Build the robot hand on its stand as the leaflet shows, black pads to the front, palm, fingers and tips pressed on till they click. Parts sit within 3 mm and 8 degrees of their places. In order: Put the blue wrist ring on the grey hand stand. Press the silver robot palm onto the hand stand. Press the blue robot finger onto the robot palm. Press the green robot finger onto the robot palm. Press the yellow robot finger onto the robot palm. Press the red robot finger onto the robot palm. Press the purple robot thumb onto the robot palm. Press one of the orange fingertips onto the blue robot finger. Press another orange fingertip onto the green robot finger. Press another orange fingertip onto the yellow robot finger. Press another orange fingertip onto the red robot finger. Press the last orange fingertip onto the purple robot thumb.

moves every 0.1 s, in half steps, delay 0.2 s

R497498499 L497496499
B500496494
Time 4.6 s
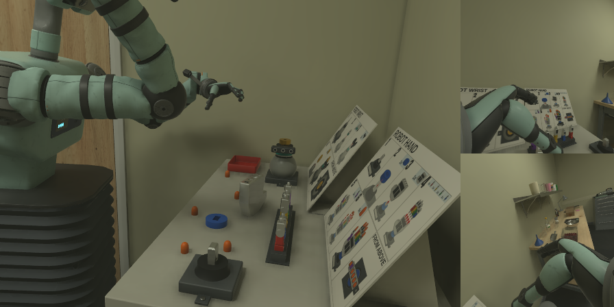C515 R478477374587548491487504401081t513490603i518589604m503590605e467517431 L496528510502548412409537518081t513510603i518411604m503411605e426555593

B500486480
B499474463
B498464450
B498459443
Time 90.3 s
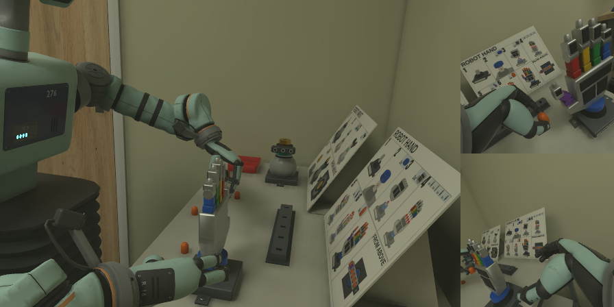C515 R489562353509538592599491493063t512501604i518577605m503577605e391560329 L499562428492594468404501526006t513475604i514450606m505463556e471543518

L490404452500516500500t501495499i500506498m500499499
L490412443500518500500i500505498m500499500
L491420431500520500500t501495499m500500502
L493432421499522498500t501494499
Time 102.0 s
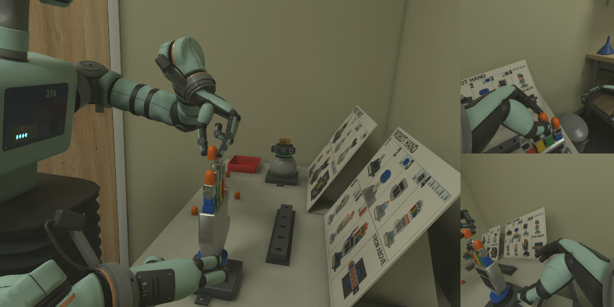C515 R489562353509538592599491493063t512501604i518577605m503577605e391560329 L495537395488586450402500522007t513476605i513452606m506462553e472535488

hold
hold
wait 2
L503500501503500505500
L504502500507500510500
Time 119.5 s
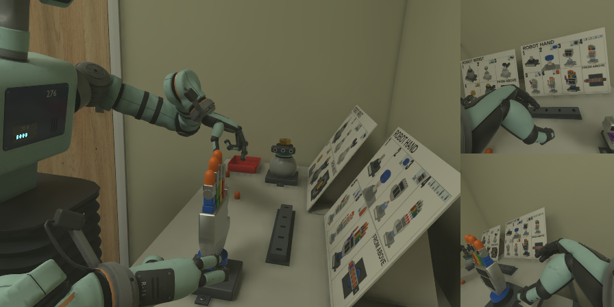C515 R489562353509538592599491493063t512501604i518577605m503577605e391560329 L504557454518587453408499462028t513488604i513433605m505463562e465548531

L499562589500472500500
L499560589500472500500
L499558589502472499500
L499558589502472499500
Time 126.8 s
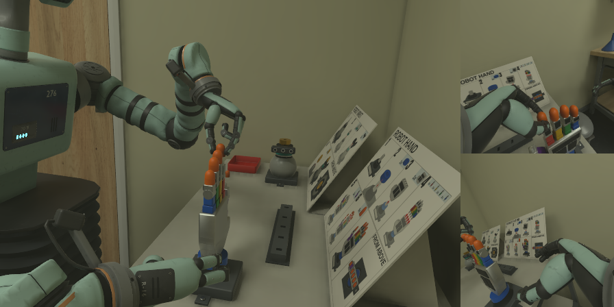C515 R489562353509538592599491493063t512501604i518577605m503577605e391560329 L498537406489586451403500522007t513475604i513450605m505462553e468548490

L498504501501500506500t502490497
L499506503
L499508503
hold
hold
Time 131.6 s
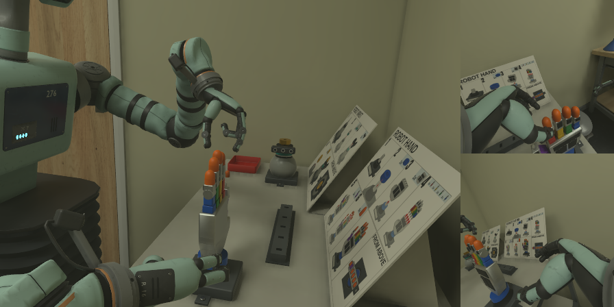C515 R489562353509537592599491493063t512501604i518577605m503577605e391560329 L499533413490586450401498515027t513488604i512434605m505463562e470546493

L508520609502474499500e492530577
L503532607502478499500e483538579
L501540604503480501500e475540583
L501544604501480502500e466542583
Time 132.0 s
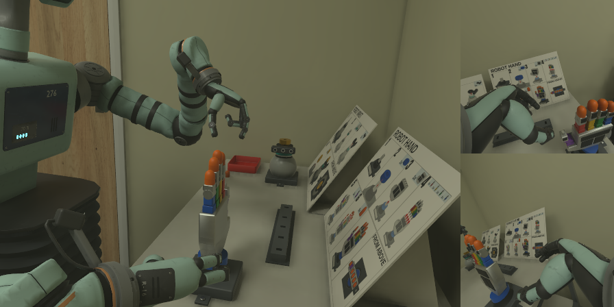C515 R489562353509538592599491493063t512501604i518577605m503577605e391560329 L501536433500586449400499499027t513488604i512433605m505463562e468551510

L499548605500482500500e458544580
L498548603502484499500e450544577
L499548600503484501500e444542573
L497548601503484501500e435540569
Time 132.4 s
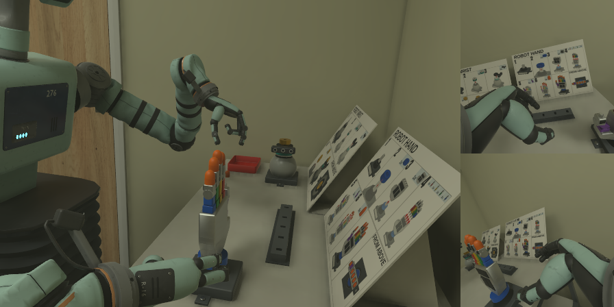C515 R489562353509538592599491493063t512501604i518577605m503577605e391560329 L502546455507586449401499485027t513488604i512433605m505463563e459561528

L498550603500484500500e427540566
L498548603500484500500e424536563
L497548601502486499500e422532555
L497546601503486501500e419528548
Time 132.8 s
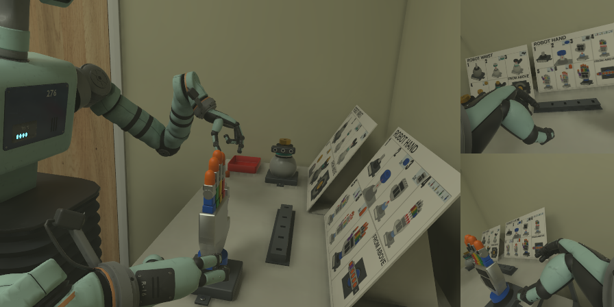C515 R489562353509538592599491493063t512501604i518577605m503577605e391560329 L502557477513586450404499473027t513488604i512433605m505463563e444570543

L497544601503486501500
L497544601502486499500
L496544602502486499500
L496542602502486499500
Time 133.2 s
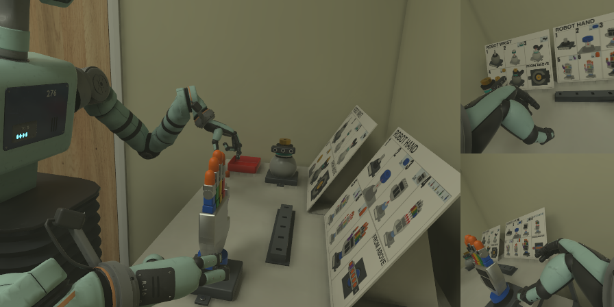C515 R489562353509538592599491493063t512501604i518577605m503577605e391560329 L502568502518586453407499462027t513488604i512433605m505463563e425574552

L496542602502486499500e431514513
L494542603500486500500
L493540601500486500500
L493538601502486499500
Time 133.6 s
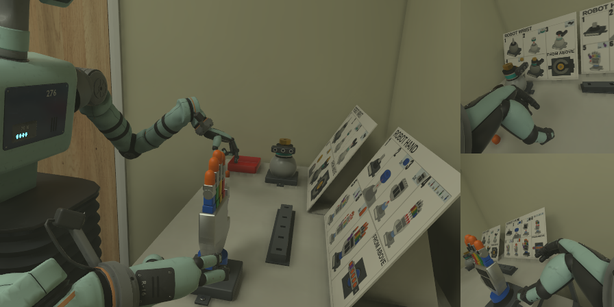C515 R489562353509538592599491493063t512501604i518577605m503577605e391560329 L501577521522586455411499455027t513488604i512433605m505463563e409577557

L491538602502486499500
L489536598502486499500
L490530585502488499500e472504498
L492522566502490499500
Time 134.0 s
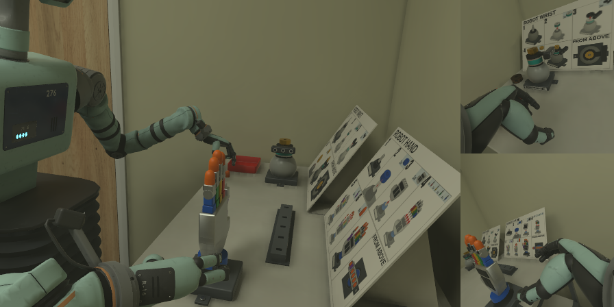C515 R489562353509538592599491493063t512501604i518577605m503577605e391560329 L500586544527586457416499446027t513488604i512433605m505463563e399576559

L495512536
L496502511
hold
hold
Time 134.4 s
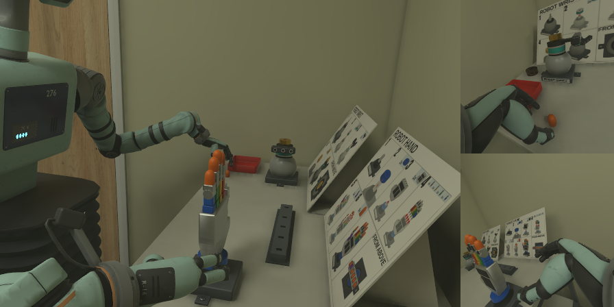C515 R489562353509538592599491493063t512501604i518577605m503577605e391560329 L499591556529587460419500441027t513488604i512433605m505463563e396577559

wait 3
L499498498
L501498497
hold
hold
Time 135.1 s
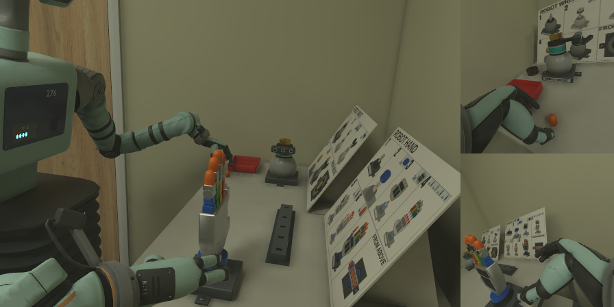C515 R489562353509538592599491493063t512501604i518577605m503577605e391560329 L499591555529587460419500441027t513488604i512433605m505463563e396577558

hold
L504508494499500498500t500494500i500505500
L511520486
L512522483i500506500
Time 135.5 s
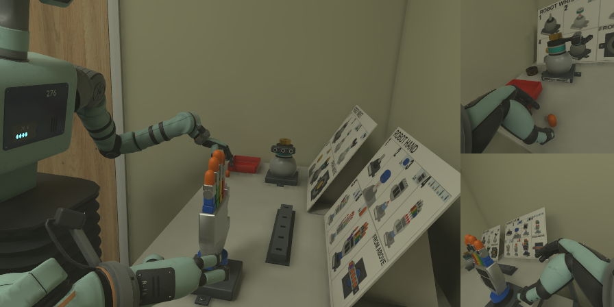C515 R489562353509538592599491493063t512501604i518577605m503577605e391560329 L499592555530587460419500441026t513487604i512434605m505463563e396577558

L509518487t500496500i500506500
L504512494t500496500i500506500
L501502497i500506500
Lt500496500i500506500
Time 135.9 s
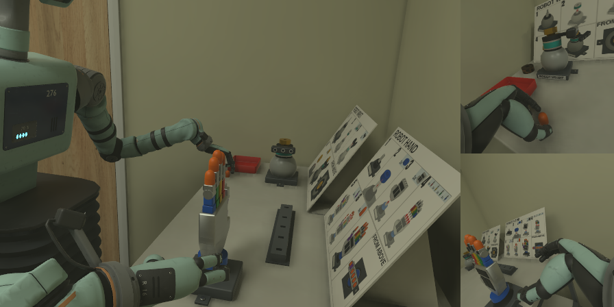C515 R489562353509538592599491493063t512501604i518577605m503577605e391560329 L502596552530586459419500441016t513481604i513442606m505463563e398580555

Lt500496500i501506500
Lt500496500i501506500
Lt500496500i501506500
Lt500496500i501506500
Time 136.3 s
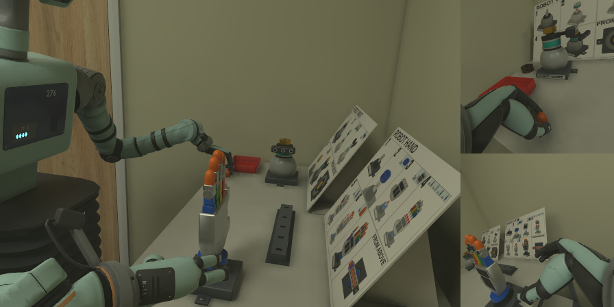C515 R489562353509538592599491493063t512501604i518577605m503577605e391560329 L502596552530586460419500441009t513477605i513449606m505463563e398580555

Lt500497499i500504498
Lt500493498i501508497m500500497
Lt501491497i501508496
L497494499t501489497i502509497
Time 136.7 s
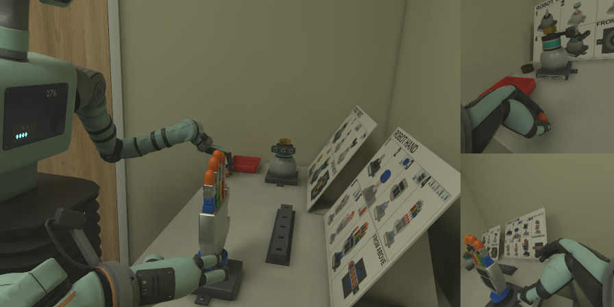C515 R489562353509538592599491493063t512501604i518577605m503577605e391560329 L502596552530586460419500441007t513477605i513451605m505463562e398580555

L497478490498502501500m500500497
L498460477498504501500
L497452448500510500500i501510497m500500497
L498450421500514500500m500500497
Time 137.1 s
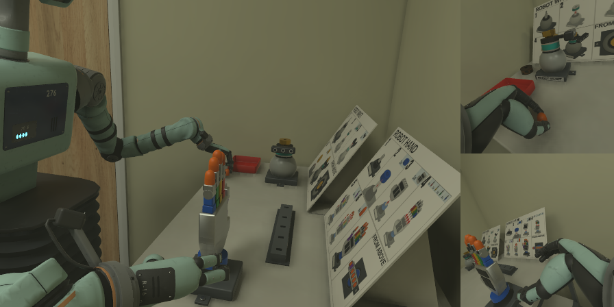C515 R489562353509538592599491493063t512501604i518577605m503577605e391560329 L502592549529586459418500442006t513475604i514451606m505463558e399579556

L498448408500516500500
L499450405500518500500e545498496
L498452403500520500500m500500498e550498494
L497452402498520501500e556492493
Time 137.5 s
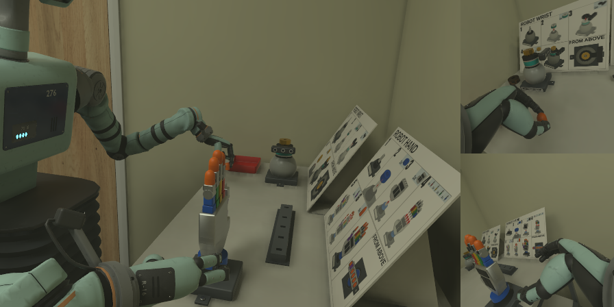C515 R489562353509538592599491493063t512501604i518577605m503577605e391560329 L501580528523587456411500454006t513476604i514451606m505463555e406578557

L497452402498518501500
L499454401498518501500
L498456399498520501500
L498458399500520500500e576488473
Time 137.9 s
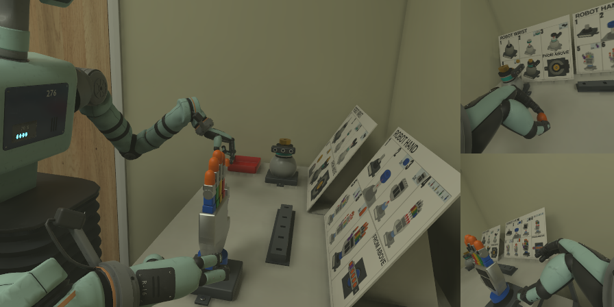C515 R489562353509538592599491493063t512501604i518577605m503577605e391560329 L501572508518587453407500464006t513476604i514451606m506463554e419575555

L498458399500520500500e578488463
L497460397498520501500e578484458
L498460399498520501500e575482453
L498462399497520499500e572482443
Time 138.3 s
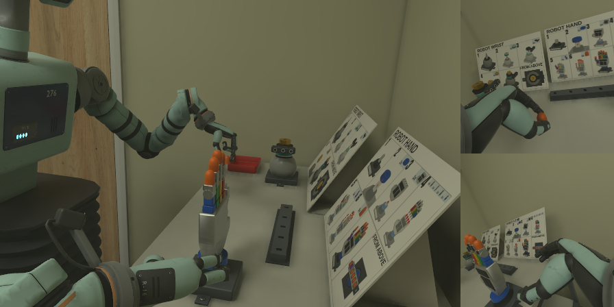C515 R489562353509538592599491493063t512501604i518577605m503577605e391560329 L501564486511587452402500478006t513476604i514451606m506463554e436572548

L497462397497520499500e569480436
L496464395498520501500e566480429
L497466397500520500500e559478425
L497468397500520500500e551478422
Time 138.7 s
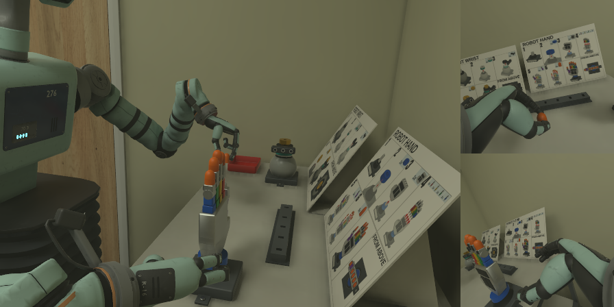C515 R489562353509538592599491493063t512501604i518577605m503577605e391560329 L501556460502587450400500495006t513476604i514451606m506463554e451567534

L496470395498518501500
L498472394497518499500
L498474394497520499500
L497476397497520499500
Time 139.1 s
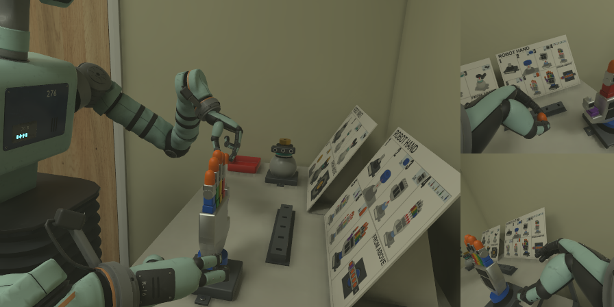C515 R489562353509538592599491493063t512501604i518577605m503577605e391560329 L501550437495587451400500509006t513476604i514451606m506463554e462561517

L497482406497518499500
L498490421498516501500e506488433
L498512454
L498532486497502499500
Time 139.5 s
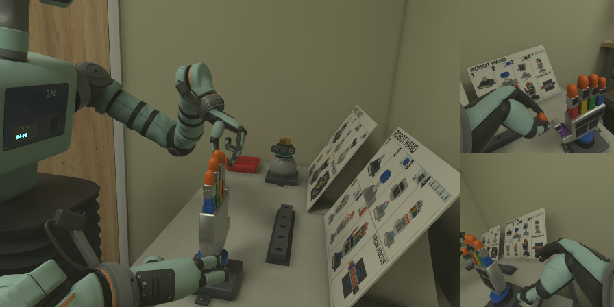C515 R489562353509538592599491493063t512501604i518577605m503577605e391560329 L500548418489587452402499522006t513476604i514451606m506463554e466556501

L498526501
hold
hold
hold
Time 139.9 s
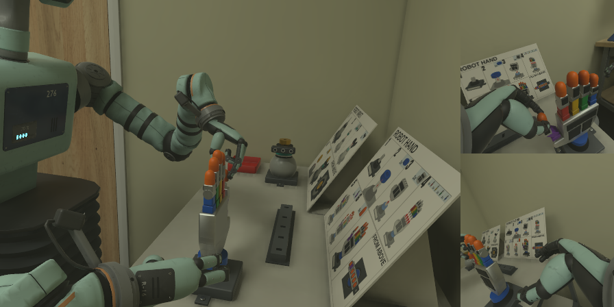C515 R489562353509538592599491493063t512501604i518577605m503577605e391560329 L500552417489587451402500522006t513476604i514451606m506463554e464560500

hold
hold
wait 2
Lt502490498m500499499
L498496505
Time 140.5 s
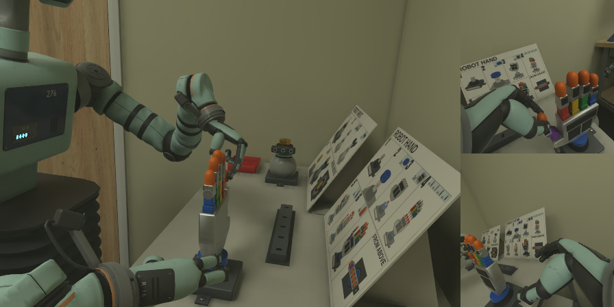C515 R489562353509538592599491493063t512501604i518577605m503577605e391560329 L500552417489586451402500522006t513476604i514451606m506463554e464560500

hold
hold
hold
L499500503501500497500
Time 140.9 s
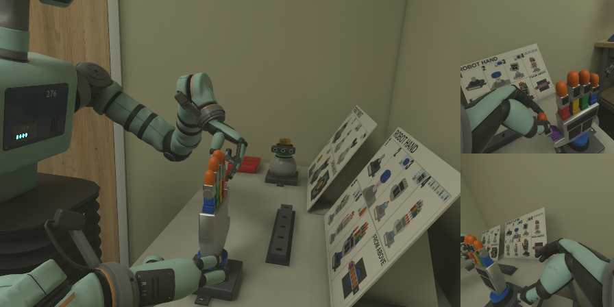C515 R489562353509538592599491493063t512501604i518577605m503577605e391560329 L500552417489586451402500522007t514475605i514451606m506462553e464560501

L501502502503500496500
L498506501
L498508501
hold
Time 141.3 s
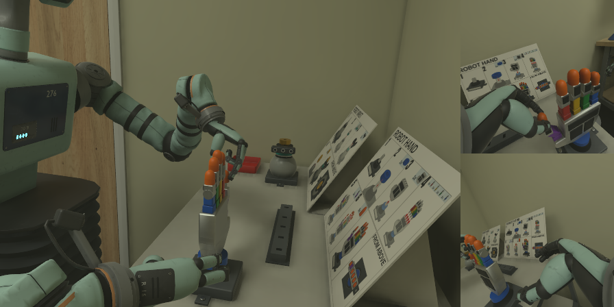C515 R489562353509538592599491493063t512501604i518577605m503577605e391560329 L501554417490587452402501522007t514475605i514451606m506462553e463560501

L497500504
L497498504
hold
hold
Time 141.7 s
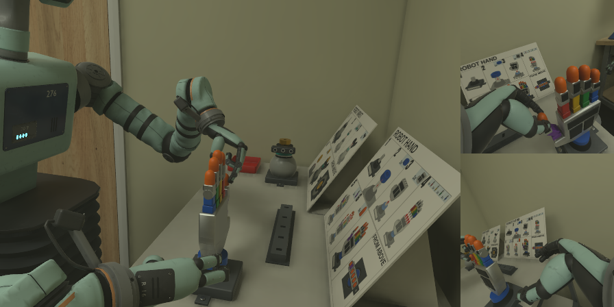C515 R489562353509538592599491493063t512501604i518577605m503577605e391560329 L501555417490587452402501522006t514475605i514451606m506462553e463561501

L497506504t501483495i502517493m500501501
L497514504t503474489i505526486
L499516503t503472487i506528484
L499516503t501471487i506529484m500500499
